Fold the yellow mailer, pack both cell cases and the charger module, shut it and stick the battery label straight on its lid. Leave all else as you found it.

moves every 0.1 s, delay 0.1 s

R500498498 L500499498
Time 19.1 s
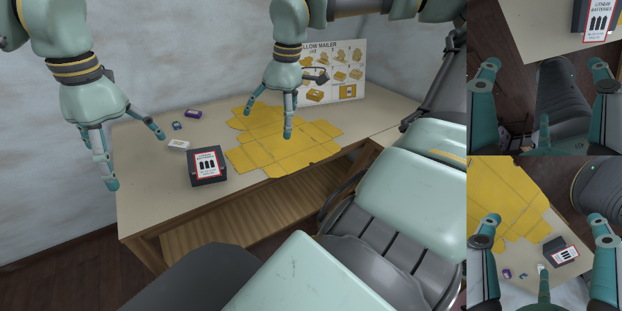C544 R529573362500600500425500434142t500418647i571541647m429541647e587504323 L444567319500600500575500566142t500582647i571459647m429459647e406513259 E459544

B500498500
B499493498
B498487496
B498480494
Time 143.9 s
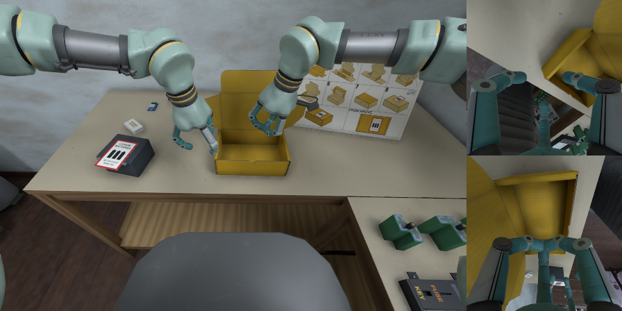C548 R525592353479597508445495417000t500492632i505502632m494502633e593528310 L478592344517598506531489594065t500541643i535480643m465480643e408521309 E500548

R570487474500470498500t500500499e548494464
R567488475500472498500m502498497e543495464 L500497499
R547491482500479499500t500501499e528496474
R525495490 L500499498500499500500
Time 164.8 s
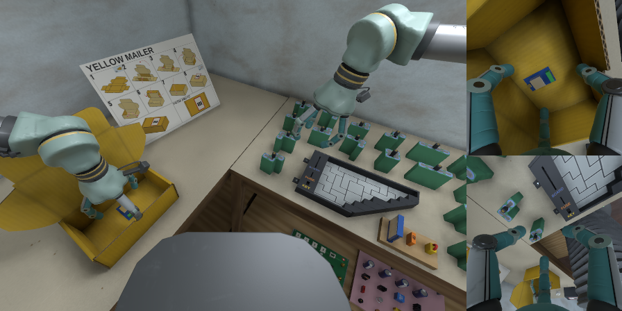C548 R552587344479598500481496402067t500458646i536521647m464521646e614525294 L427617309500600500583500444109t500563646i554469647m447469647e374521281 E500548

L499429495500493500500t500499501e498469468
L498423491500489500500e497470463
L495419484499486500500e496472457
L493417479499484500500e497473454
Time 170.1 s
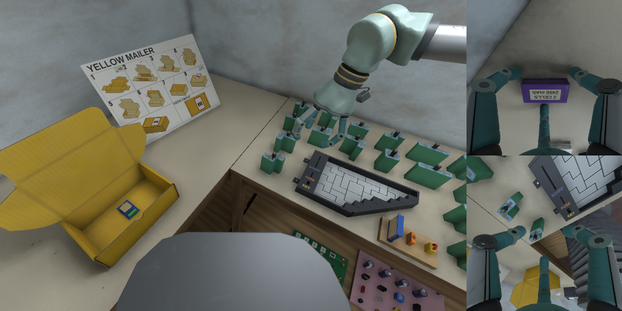C548 R552587344480598500481496402067t500458646i536521647m464521646e615525294 L306625288500600500572500569085t500553647i543476647m457476647e354551239 E500548

L502498499t500496500i496502500m504502500
Lt500495500i496502500m504502500
Lt500495500i496502500m504503500
Lt500495500i496502500m504503500
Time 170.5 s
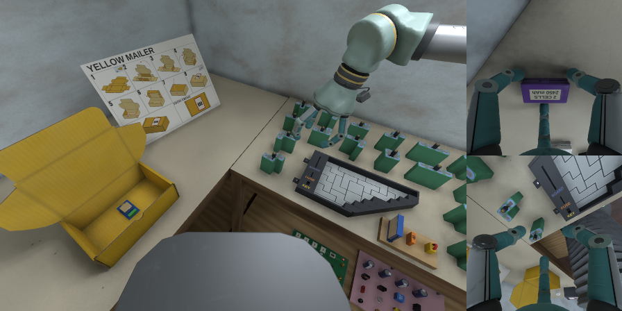C548 R552587344480598500481496402067t500458646i536521647m464521646e615525294 L306625288500600500572500569076t500549647i538478647m461478647e354551239 E500548

Lt500495500i496503500m504503500
Lt500495500i496503500m505502500
Lt500495500i495503500m505502500
Lt500494500i495502500m505502500
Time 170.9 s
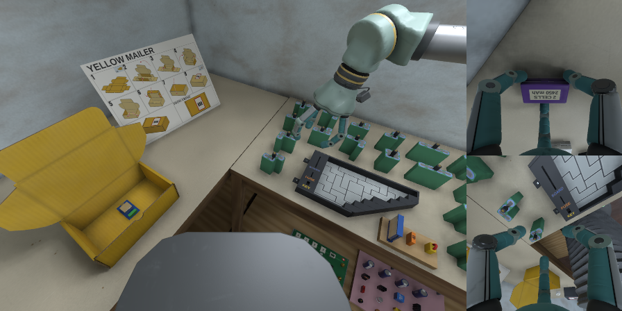C548 R552587344480598500481496402067t500458646i536521647m464521646e615525294 L306625288500600500572500569066t500543647i535480647m465480647e354551239 E500548

Lt500494500i495502500m505503500
Lt500494500i500499500m500500499
Lt500494500
Lt500494499m500500499
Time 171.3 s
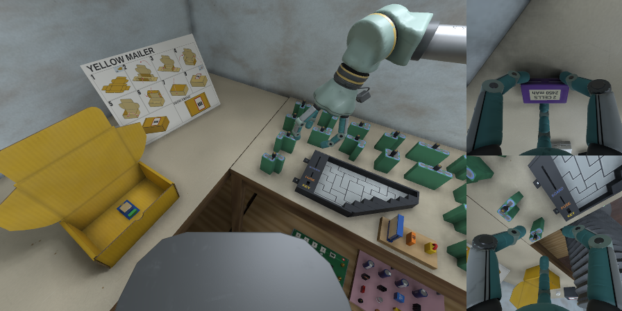C548 R552587344480598500481496402067t500458646i536521647m464521646e615525294 L306625288500600500572500569057t500537647i531482647m468481647e354551239 E500548

Lt500497499i494503499m506504499
Lt500495498i489506497m513508497
Lt500491497i484509495m518511495
hold
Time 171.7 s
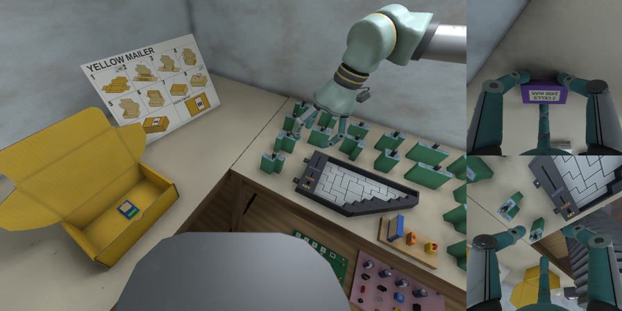C548 R552587344480598500481496402067t500458646i536521647m464521646e615525294 L306625288500600500572500569055t500533647i531483647m468481647e354551239 E500548

Lt500489497i487503496m518511494
Lt500491497i489499498m516510495
L502497498i489498498m516511495
Li489497498
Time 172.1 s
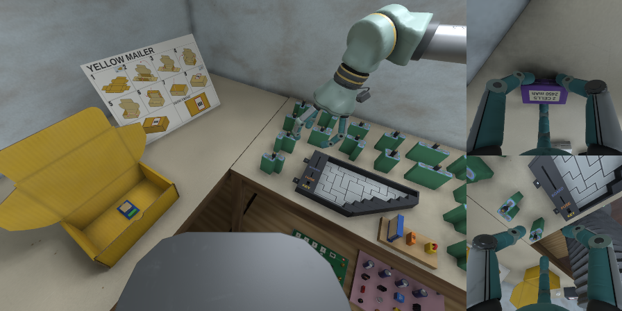C548 R552587344480598500481496402067t500458646i536521647m464521646e615525294 L306625288500600500572500569048t500530646i526489645m469481646e354551239 E500548

hold
hold
L501480498500498500500i489498497m516513494
L502460499500495500500
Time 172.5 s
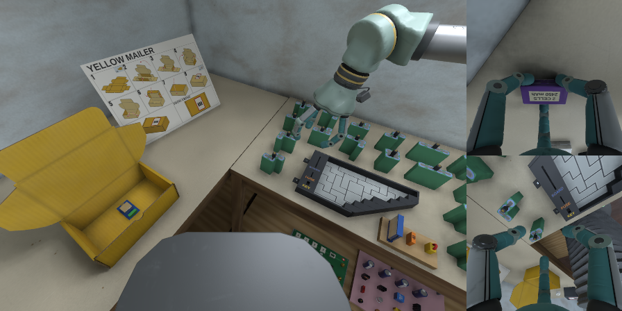C548 R552587344480598500481496402067t500458646i536521647m464521646e615525294 L306625288500600500572500569048t500530645i525487645m467481647e354551238 E500548

L505439499500488500500
L512429501500482500500i491505496m519510494
L527428504500476500500e504467485
L543432509500473500500e505466482
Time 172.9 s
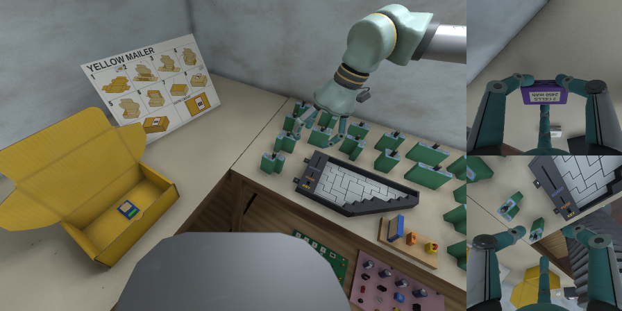C548 R552587344480598500481496402067t500458646i536521647m464521646e615525294 L306613288500600500566500575048t500530645i524486645m466482647e355544236 E500548

L557438512500472500500
L565442514500472500500t500493498i490500498m517511495
L570445515500473500500
L572447516500473499500
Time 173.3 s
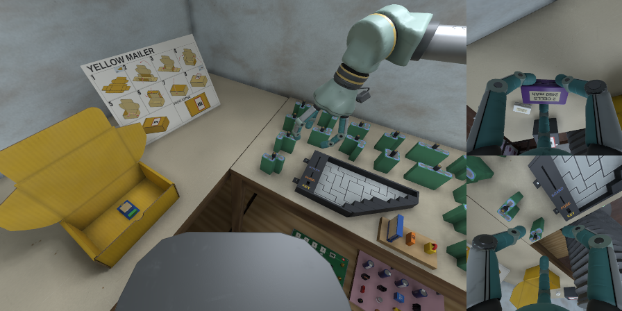C548 R552587344480598500481496402067t500458646i536521647m464521646e615525294 L322588292499600500537500593046t500529645i524490644m468481647e356532230 E500548

L572447517500472499500e506481505
L571447517500472499500i490499497m517512494
L571447517500472499500
L571447517500472499500
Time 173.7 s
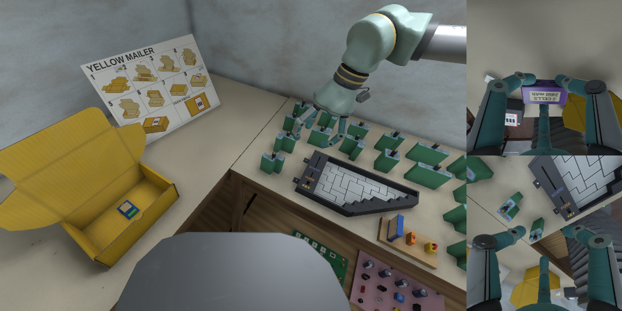C548 R552587344480598500481496402067t500458646i536521647m464521646e614525294 L346571298499600500506500600046t500529645i524490645m467481647e358524230 E500548

L572447517501472499500
L572449514501472499500
L575458502501472499500i491497498e514473517
L577469487500472499500e508484510
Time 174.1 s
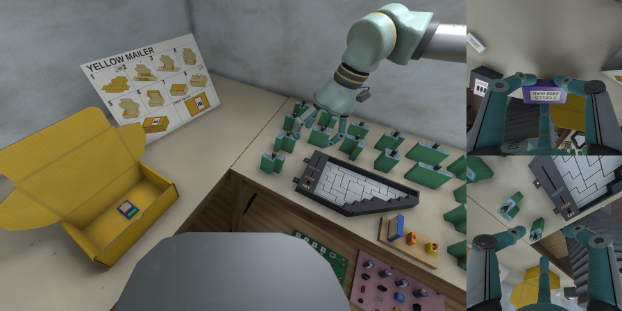C548 R552587344480598500481496402067t500458646i536521647m464521646e614525294 L369553304499600500474500597044t500527645i523491644m466482647e363513236 E500548

L578482470500471499500
L576491458500471499500i491495498m518512494
L575499452500471498500
L571507454500471498500
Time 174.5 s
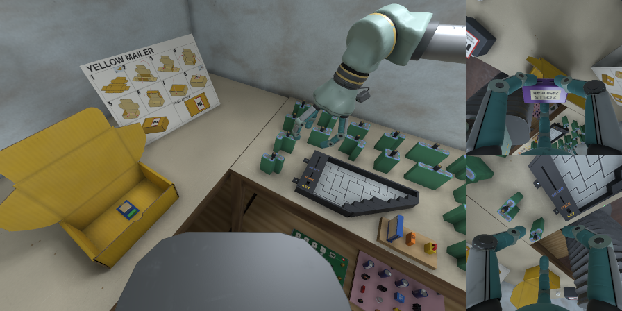C548 R552587344480598500481496402067t500458646i536521647m464521646e614525294 L394546297498600500445499583044t500527645i522491644m466482647e365509237 E500548

L557529472500470499500
L541553493500470499500e494517528
L527572511500470498500
L518581520500471497500i491495499
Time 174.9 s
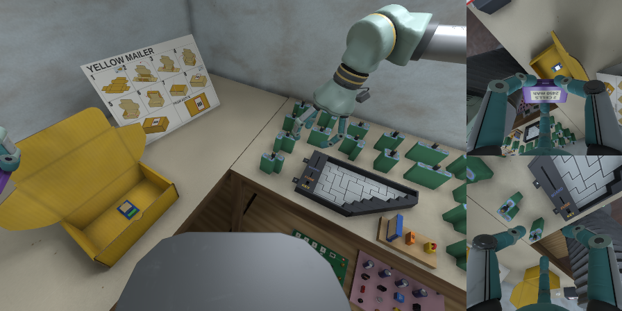C548 R552587344479598500481496402067t500458646i536521647m464521646e614525295 L414554287497600501420498560044t500527645i522490644m466482647e364511241 E500548

L514582522500472497500
L511580520500473498500
L509576513500475498500e498525533
L506571508501478499500i494502497m520509494e498529530
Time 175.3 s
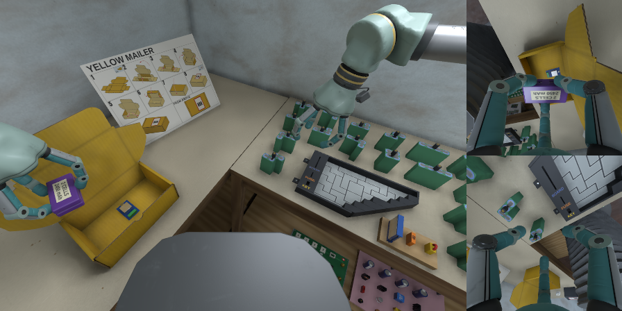C548 R552587344480598500481496402067t500458646i536521647m464521646e614525294 L419580293499600500405499531044t500527645i521490645m465482647e363518252 E500548

L503567504501483499500e497529525
L500563503501488499500
L500560501i492499498m518511494
L500557499
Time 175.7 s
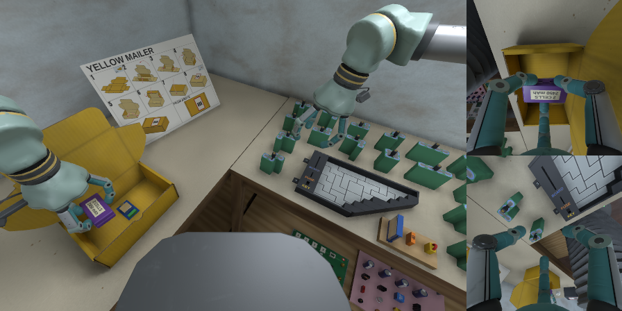C548 R552587344479598500481496402067t500458646i536521647m464521646e614525294 L420601296499600500401499512043t500527645i523492644m467481647e362527261 E500548

L501548497i491497498m517512494
L502536496
L501521497
L501509498
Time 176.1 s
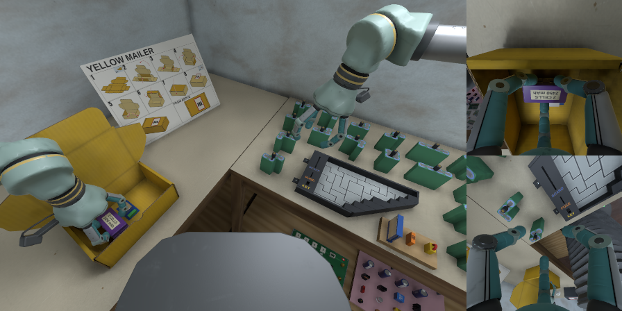C548 R552588344480598500481496402067t500458646i536521647m464521646e614525294 L420621296500600500400500508043t500527645i522492644m466481647e363533268 E500548

hold
Li491497497m517512494
hold
hold
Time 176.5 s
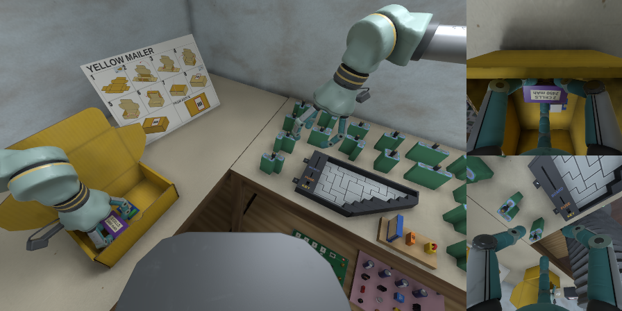C548 R552587344479598500481496402067t500458646i536521647m464521646e614525294 L420624296500600500400500508043t500527645i522492644m466482647e363534269 E500548

Lt500498499i496499499m509506498
Lt500501500i500501500m501500500
Lt500502500i502499500m499499500
Lt500503500i503498500m498499500
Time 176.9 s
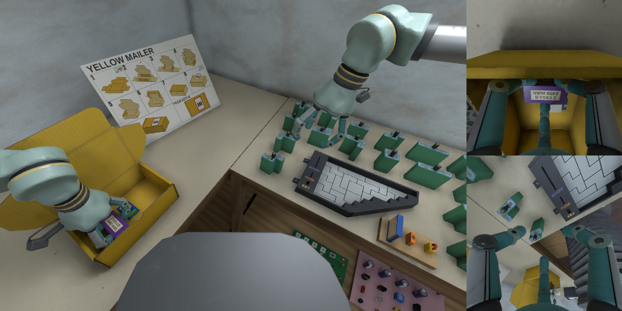C548 R552588344479598500481496402067t500458646i536521647m464521646e614525294 L420624295500600500400500508045t500528645i523492644m465481647e363534269 E500548

Lt500504500i503497500m497499500
Lt500510501i510492502m494496500
Lt500519501i518486502m487492499
Lt500525501i523483502m482489499
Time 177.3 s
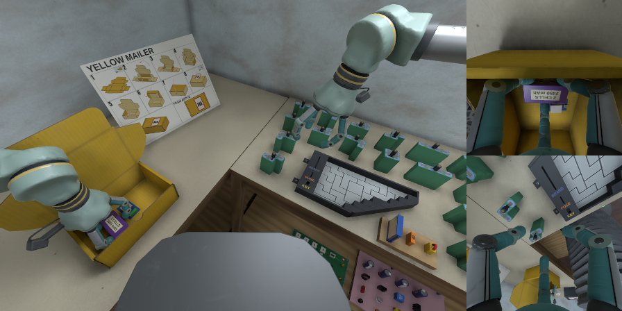C548 R552588344479598500481496402067t500458646i536521647m464521646e614525294 L420624295500600500400500508058t500535645i529487645m461479647e363534269 E500548

Lt500524501i522485501m483489499
Lm490493500
Li508495500m496497500
Lm501501500
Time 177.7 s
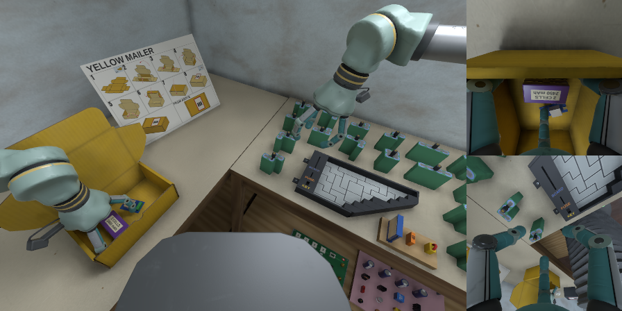C548 R552588344479598500481496402067t500458646i536521647m464521646e614525294 L420624295500600500400500508107t500561647i552471647m444467647e363534269 E500548

Lm502502500
Li500499500
Lm502501500
Lm501500500
L500489499
L500470501
L500452501500499500500
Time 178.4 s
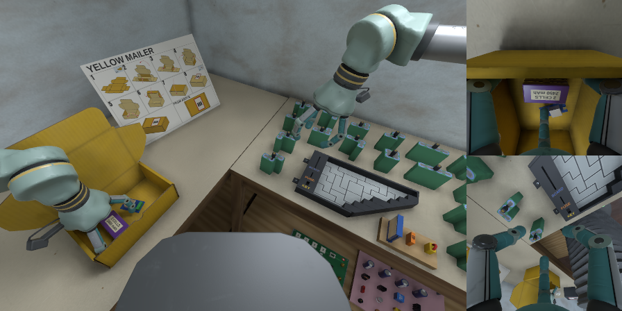C548 R552588344479598500481496402067t500458646i536521647m464521646e614525294 L420623295500600500400500508108t500562647i553469647m446469647e363534268 E500548

L500439499500498500500
L497433493500496500500
L491428484500493500500
L483429474500491500500
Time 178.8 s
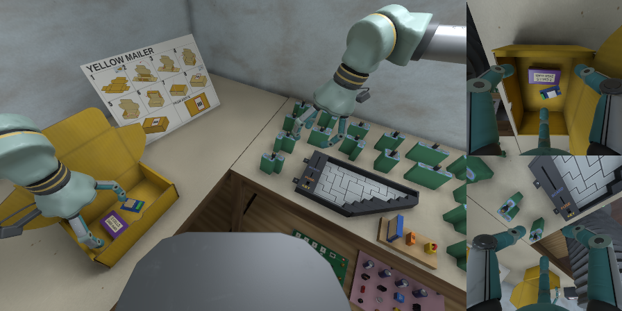C548 R552588344479598500481496402067t500458646i536521647m464521646e614525294 L420606296500600500400500506108t500562647i553469647m446469647e362527261 E500548

L475433463500490500500
L471440456499490500500
L472446452499490500500
L476450451499491500500
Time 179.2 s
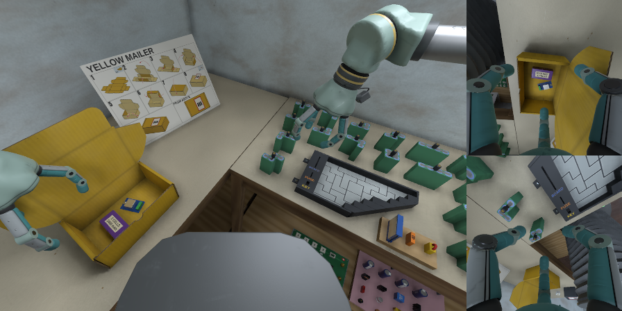C548 R552587344479598500481496402067t500458646i536521647m464521646e614525294 L413583286500600501400500495108t500562647i553469647m446469647e357531243 E500548

L482460459499493500500
L488472471498495500500
L492483482498497501500
L494488488499497501500
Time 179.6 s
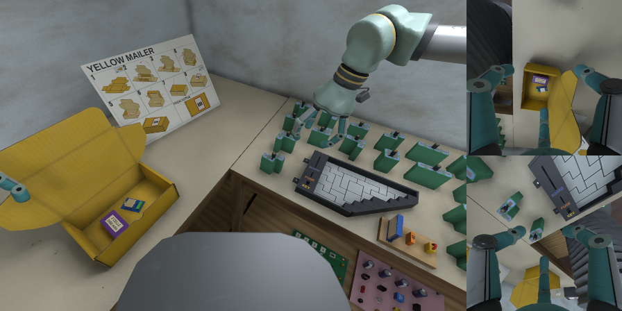C548 R552587344479598500481496402067t500458646i536521647m464521646e614525295 L406569272501600501401501486108t500562647i553469647m446469647e354542237 E500548

L495489489
L495489490
L495489490499498500500e501492489
L495489490e501489484
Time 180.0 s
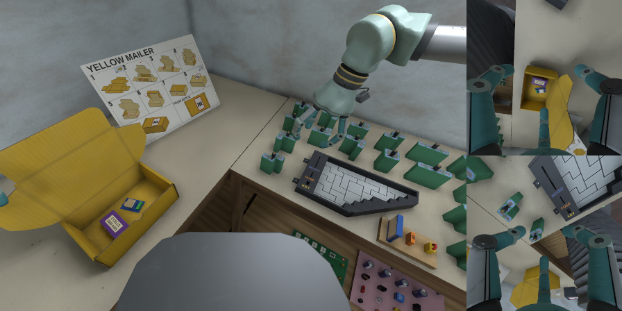C548 R552588344479598500481496402067t500458646i536521647m464521646e614525294 L404566269500600500401500484108t500562647i553469647m446469647e354543236 E500548

L494489489500498500500e502488479
L494488489500498500500e502489481
L494489489500498500500e502491482
L494489489500498500500e502492483
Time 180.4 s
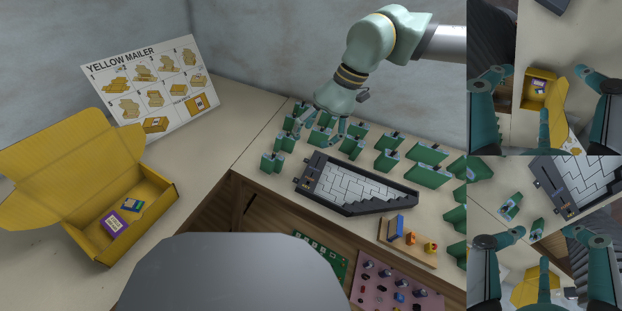C548 R552587344479598500481496402067t500458646i536521647m464521646e614525294 L402562266500600500402500482108t500562647i553469647m446469647e355540231 E500548

L491484485500497500500e506483469
L484470473500494500500e515468438
L473459467500491500500e529454416
L456460480501489500500e538448419
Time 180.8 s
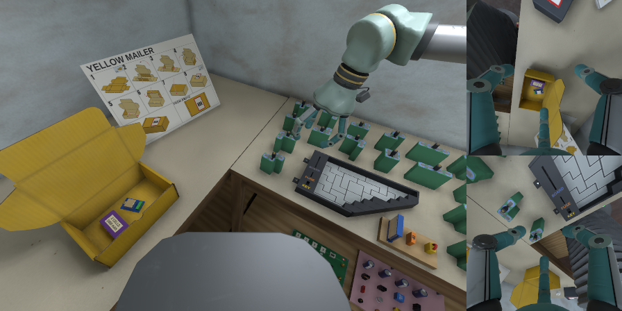C548 R552587344479598500481496402067t500458646i536521647m464521646e614525294 L399557261500600499402500479108t500562647i553469647m446469647e357534220 E500548

L441470502501488500500e538447444
L430483526500488501500e525455482
L426494540500488501500
L424505542500488502500
